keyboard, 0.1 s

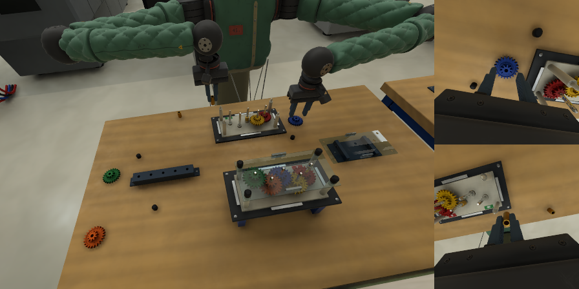R -41 456 572, 0 100 0, -99 0 -15, 13. L 288 540 561, 0 100 0, -100 0 -9, 41. Camera 587, -4 79 61, 100 5 0

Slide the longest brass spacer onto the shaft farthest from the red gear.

R> d19 r2 s7 x13
